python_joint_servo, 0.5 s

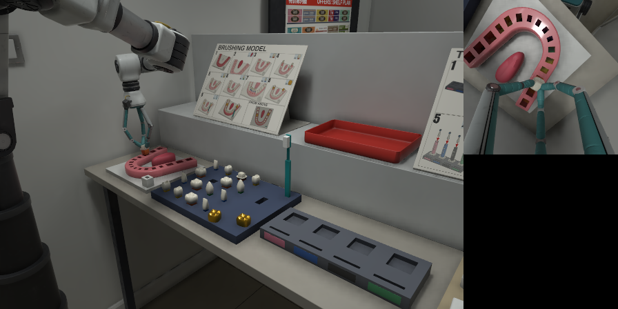R joints 66 11 -80 60 -116 86 151, 577 13 58, -1 -8 -100, 21 97 -8, 10, tips 0 -21 200, 6 4 198, -5 3 197. Torso joints 499. Base. Camera -445 -721 466, 88 32 -36, 33 -94 -3
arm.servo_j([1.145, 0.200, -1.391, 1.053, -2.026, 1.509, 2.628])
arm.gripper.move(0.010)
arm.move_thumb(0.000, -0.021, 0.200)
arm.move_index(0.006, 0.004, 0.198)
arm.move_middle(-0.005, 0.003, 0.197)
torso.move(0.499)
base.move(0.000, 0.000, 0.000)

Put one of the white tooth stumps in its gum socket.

arm.servo_j([1.129, 0.190, -1.397, 1.027, -2.036, 1.486, 2.618])
arm.gripper.move(0.000)
arm.move_thumb(0.000, -0.015, 0.198)
arm.move_index(0.002, 0.000, 0.196)
arm.move_middle(-0.001, -0.002, 0.195)
